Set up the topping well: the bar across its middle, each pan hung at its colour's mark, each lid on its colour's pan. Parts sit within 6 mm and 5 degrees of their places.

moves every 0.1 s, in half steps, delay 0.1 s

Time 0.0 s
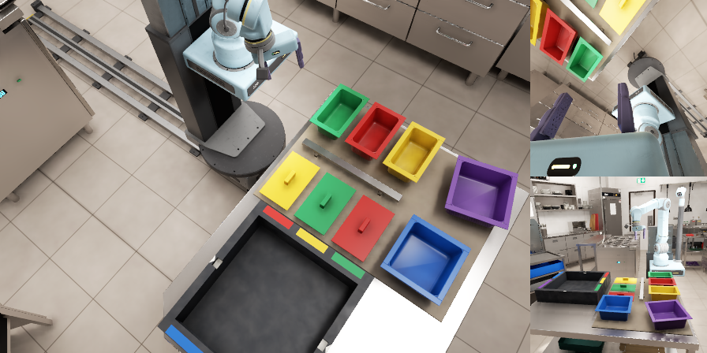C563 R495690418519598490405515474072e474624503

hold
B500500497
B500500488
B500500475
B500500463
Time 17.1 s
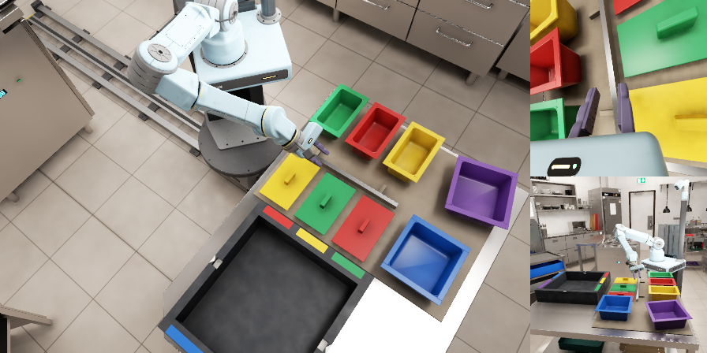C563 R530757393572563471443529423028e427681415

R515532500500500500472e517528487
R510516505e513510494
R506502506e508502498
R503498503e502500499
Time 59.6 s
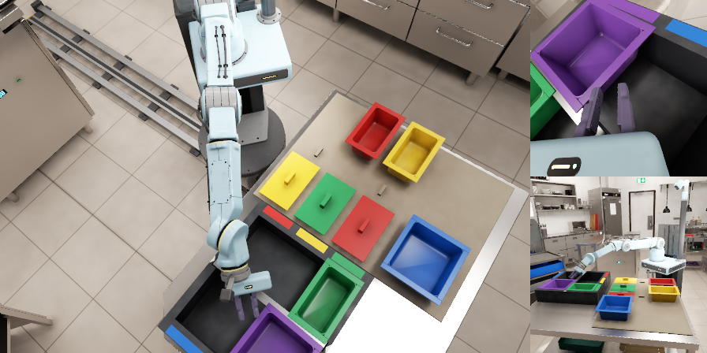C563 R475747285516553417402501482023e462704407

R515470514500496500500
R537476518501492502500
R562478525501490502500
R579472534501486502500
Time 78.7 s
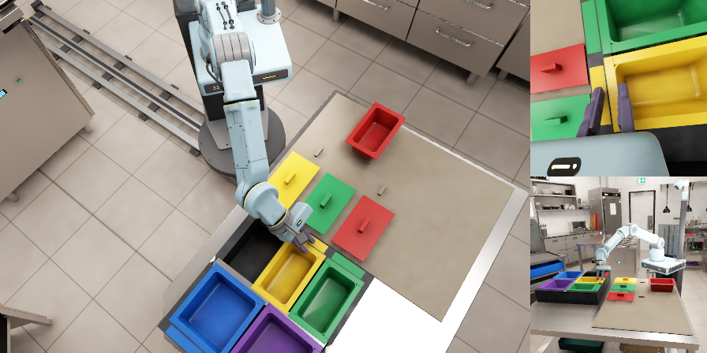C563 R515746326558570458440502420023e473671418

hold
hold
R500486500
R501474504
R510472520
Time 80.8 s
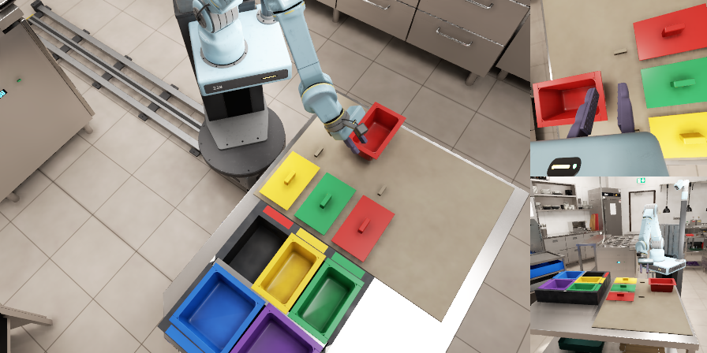C563 R553736394556573460440502420029e492637454

R553500593
R556498594501500502500
R555498592
R551502587501500502500
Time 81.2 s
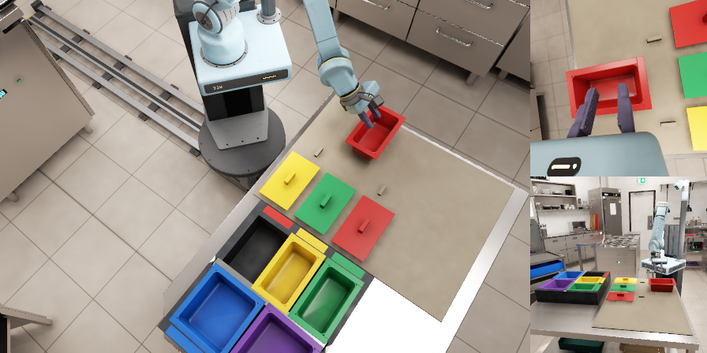C563 R564736414555574460440502420029e504634471

R548506582
R536508564e539508566
R523510543e532510551
R513506523e519508530
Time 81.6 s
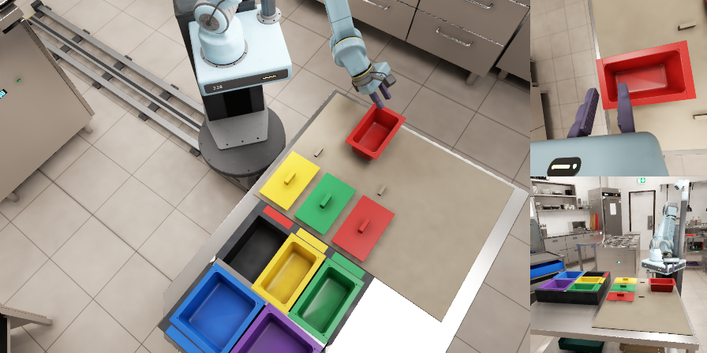C563 R574737430554574461440501420029e514635489

R507504508e508504512
Re503502503
hold
hold
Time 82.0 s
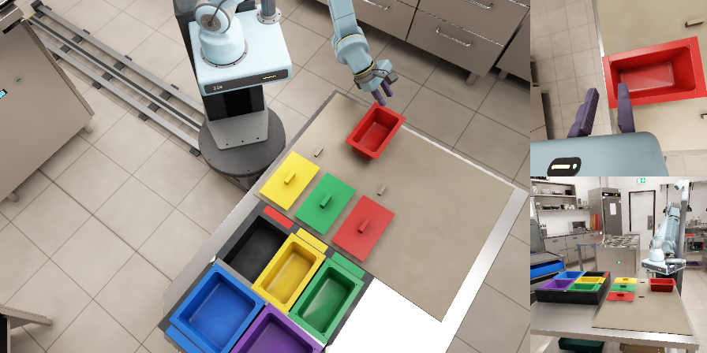C563 R574738431554574461440501420029e515636491

R508514500501500502500
R517532501
R525546501
R527552500e553548515
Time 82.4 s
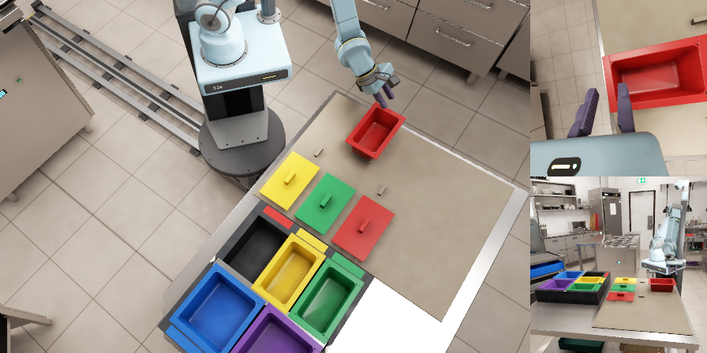C563 R577743432553575461440501420029e518638490

R520546498e546544515
R515534500500500500471e531532505
R508516500e515516502
R506506505
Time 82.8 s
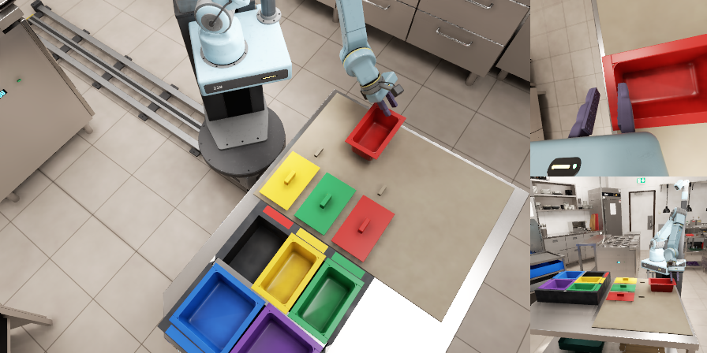C563 R581751431553575461440501420024e527647492

R504500505
hold
R500500500
hold
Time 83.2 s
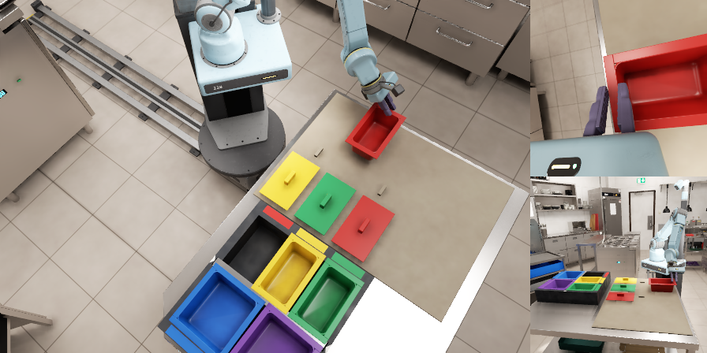C563 R582752432553575461440501420014e528648493

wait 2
R497484497
R491468490
R474464475
R459470460
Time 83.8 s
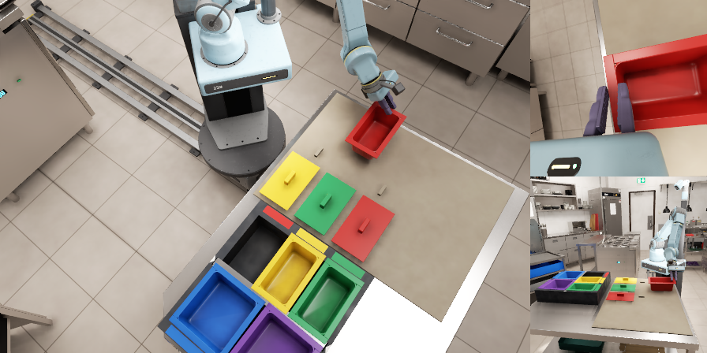C563 R581748431553575461440501420014e525645492

R445468443
R436462434
R429460430
R429460430
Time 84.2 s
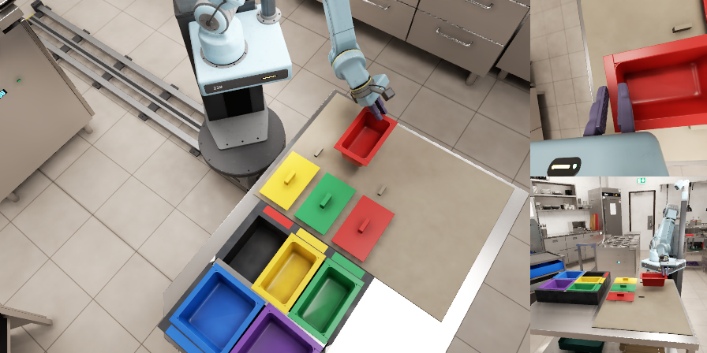C563 R570741420553575461440501420014e515639482

R428460428
R428462428
R428464428
R428468428
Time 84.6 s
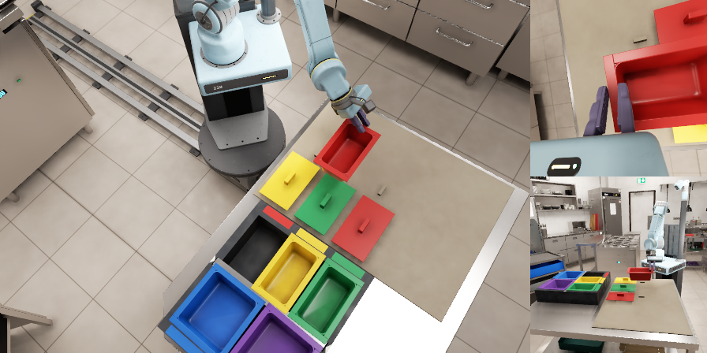C563 R554732404554575461440501420014e499632470

R426472426
R426476428
R428482428
R427486426
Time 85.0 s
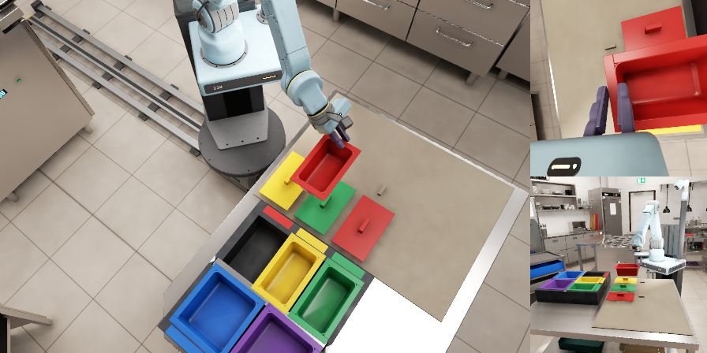C563 R539726388554575461440501420014e486631460

R425490425
R423492425500500500500
R423496425
R424498423
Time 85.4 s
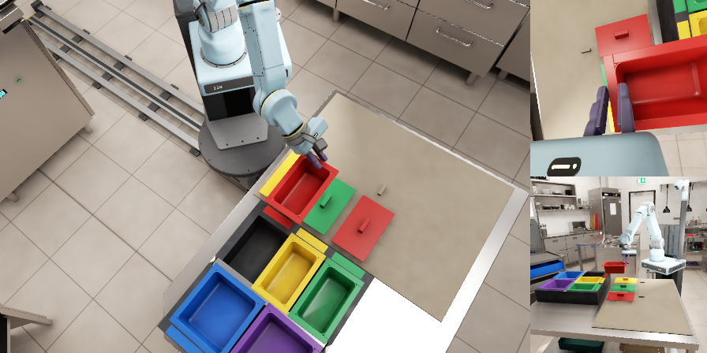C563 R523724372554575461440502420014e480633453

R425500425
R425502426500502500500
R429504430
R437506437
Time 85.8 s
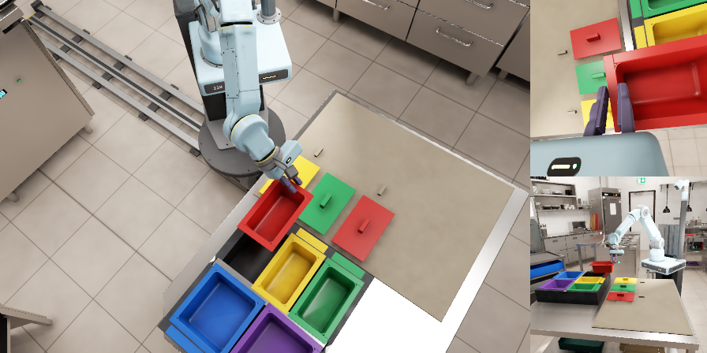C563 R506724356554575461440502420014e474639442

R455508455
R470508471
R487504485
R494502494
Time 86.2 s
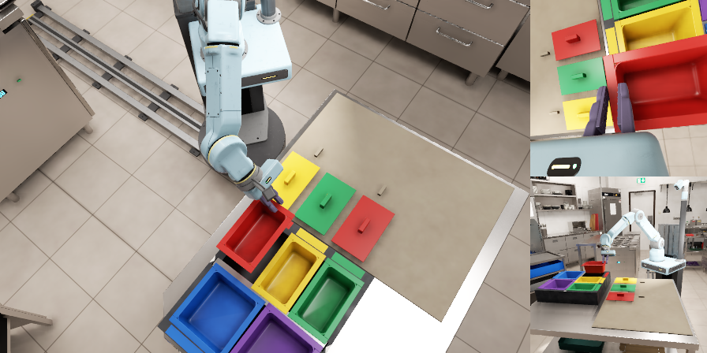C563 R496725345554575461439502421014e470646434

hold
hold
hold
R494516494
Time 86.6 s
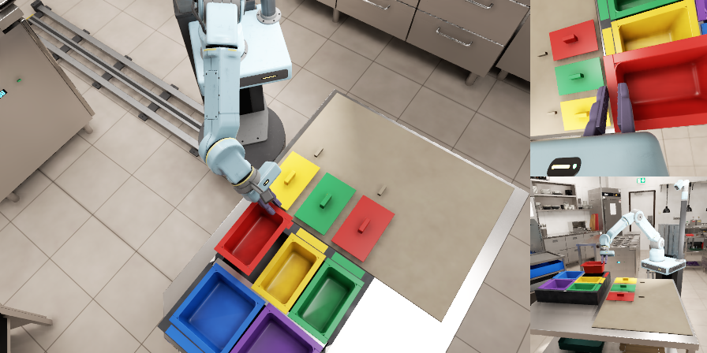C563 R495726344554575461439502421014e470646434

R488534487
R490556488498498499500
R497566497
R500566500500500500500
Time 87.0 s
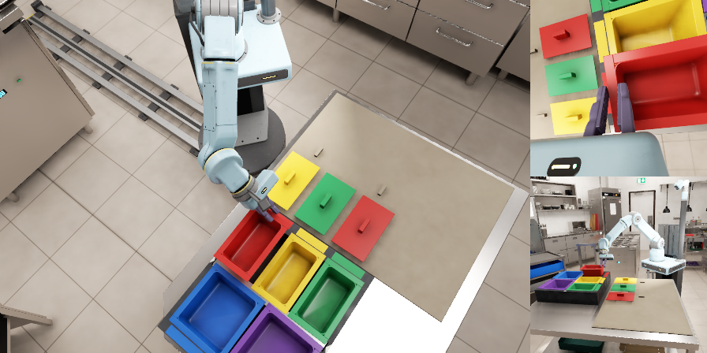C563 R493736343555574461440502420014e468651429

R500558500
R501542502
R498524501
hold
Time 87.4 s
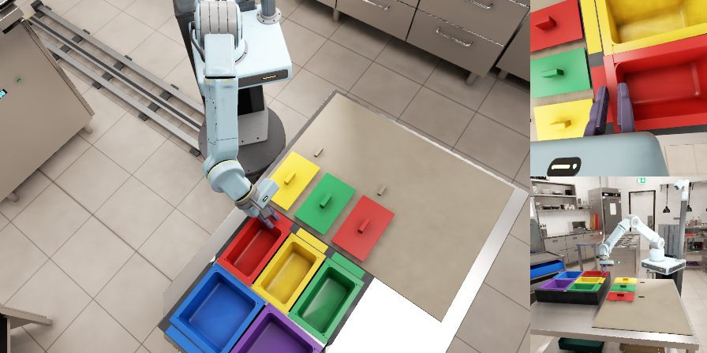C563 R494745343555574461440502420014e467656426

R500502500
hold
hold
R500500500500500500510
R500500500500500500509
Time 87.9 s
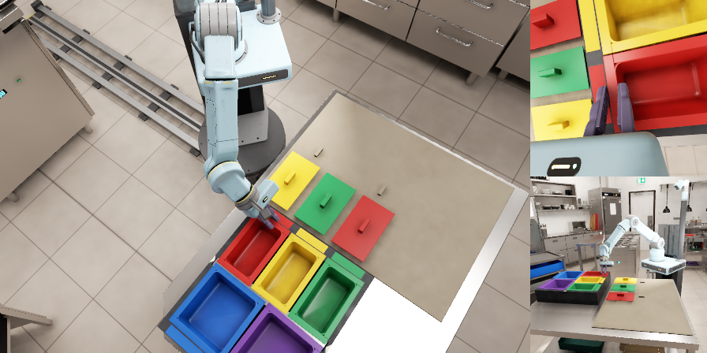C563 R493746343554574461440502420014e467656425

hold
hold
hold
hold
R500486500
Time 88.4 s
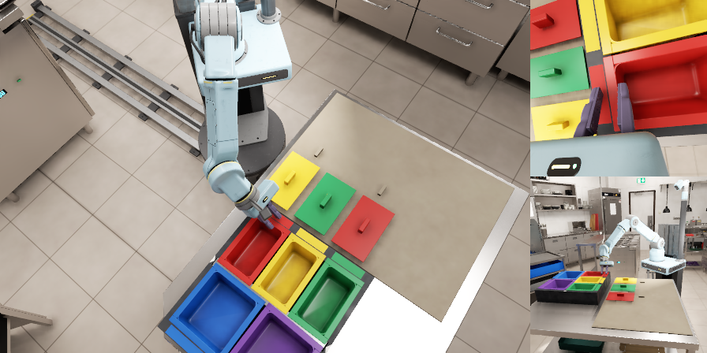C563 R493746343554574461440502420023e467656425

R502474501498502499503
R516472510494508495503
R529482520491514492518
R535490527489518491500e492470521
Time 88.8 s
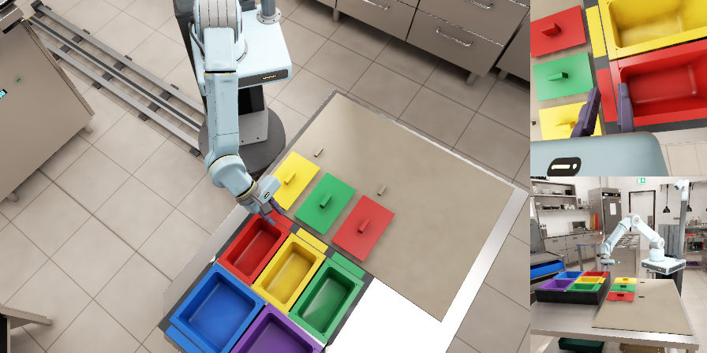C563 R497741345554571455436501424028e467651429

R531496528489518491500
R531498528489518493517e521482521
R538500528489518491500e556488525
R538502528487520491500e577494527
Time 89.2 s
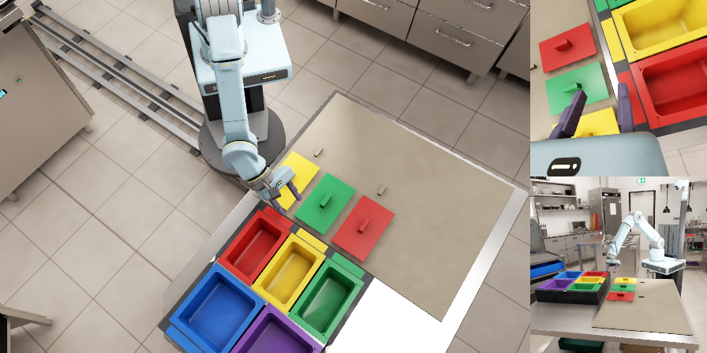C563 R503741350552564444427500432054e468648432

R535504527486522489505e588500530
R543510531484524488500e595510532
R546518536482526489500
R546526536482526489500
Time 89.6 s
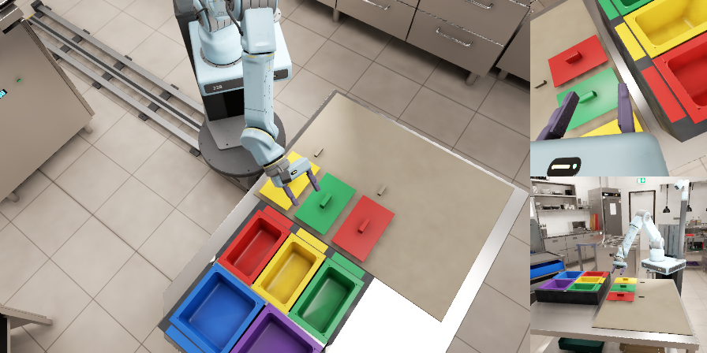C563 R512743357546554430417500445060e486648439

R541526533484524488500
R531522528487520491500
R520514519492514494500
R509506508
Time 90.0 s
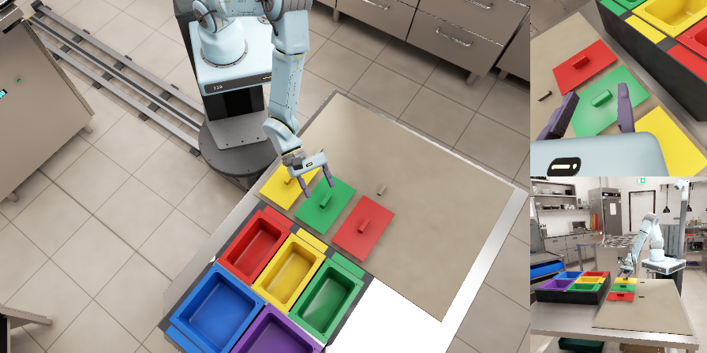C563 R520748364537543418409501459060e504654445

R503504503498502499500
R502500499
hold
hold
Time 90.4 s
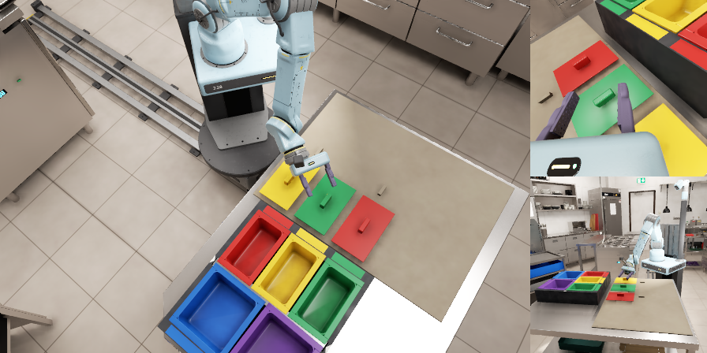C563 R521748364536541416408501461060e508656446

hold
hold
R510516497
R519534494
R522546491
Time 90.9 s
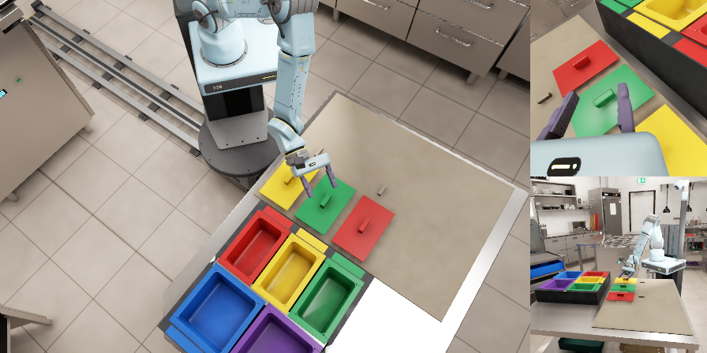C563 R522750364536541416408501461060e508657445

R515544489
R511540488
R507530489500500500460e519532494
R507518496500500500460e525524507
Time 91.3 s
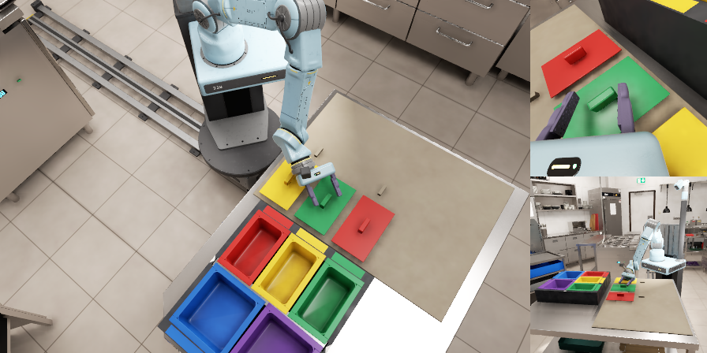C563 R525760361536542416408501461060e514667442

R511504503500500500460e528514517
R507500504500500500460e516506512
R502500501500500500490e506502506
R498500499500500500490
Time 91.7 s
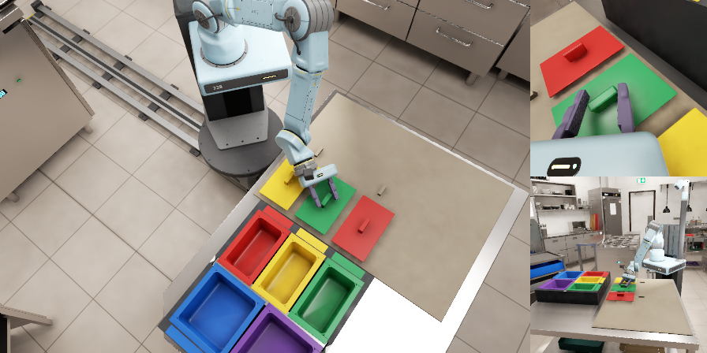C563 R526761362536542417408501461044e517669444

R500498500500500500490
hold
hold
hold
R499480498
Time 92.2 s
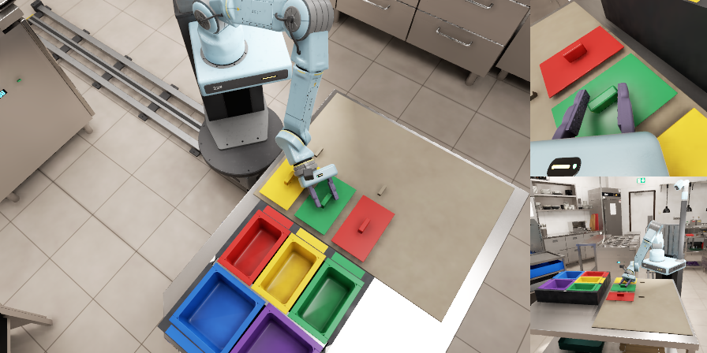C563 R527761362536542417408501461043e517669444

R499454496
R497428489
R497412478
R498404465
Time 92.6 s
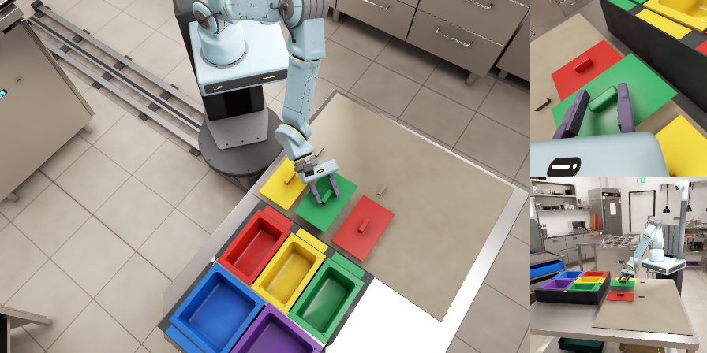C563 R526750360536542416408501461043e514662446

R496408453e471454515
R494428431e475482495
R494452412e467504466
R490476397
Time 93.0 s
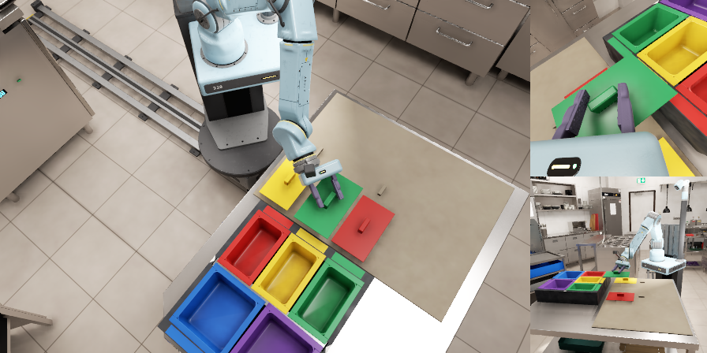C563 R525732347536542416408501461043e507653448

R490492392
R490502392
R490502392
R492502396
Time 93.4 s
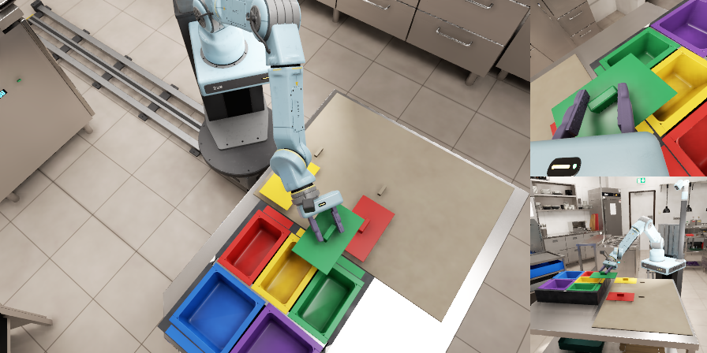C563 R523730321536542416408501461043e495664431

R493504402e426568426
R493504421
R491502444
R498504459
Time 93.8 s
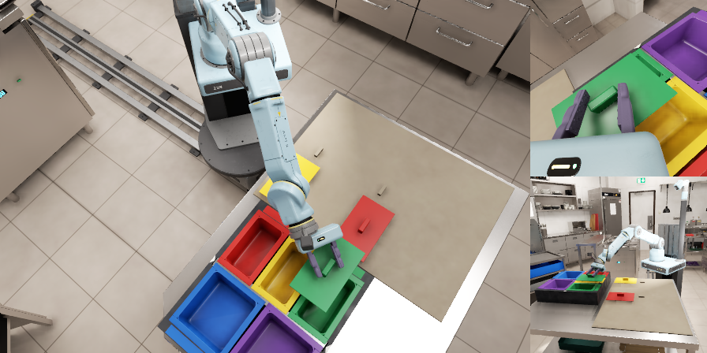C563 R521730305535541416408501461043e484674420

R500508460
R496510459
R495506464
R494504473
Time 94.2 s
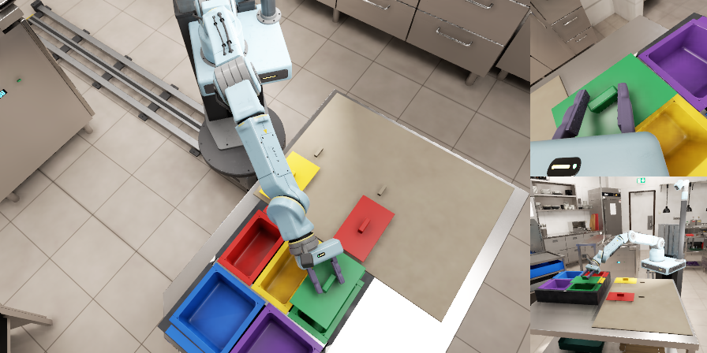C563 R521731296536541416408501461043e474687412

R496504487
hold
hold
hold
hold
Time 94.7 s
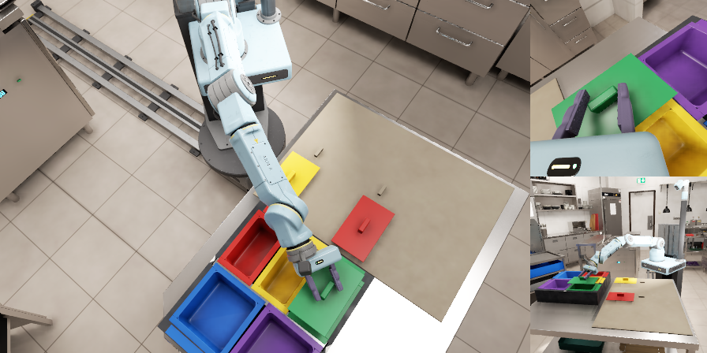C563 R520732293536541416408501461043e470695410

hold
R500502500
R502514493
R502526487
R500536487500502500500
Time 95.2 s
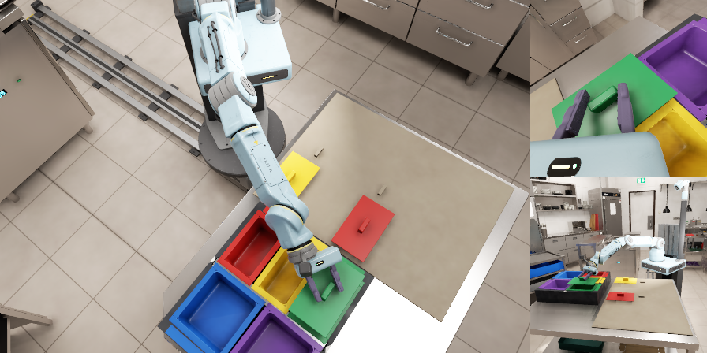C563 R521734292536541416408501461043e470697409

R500534492
R501528498
R499522498
hold
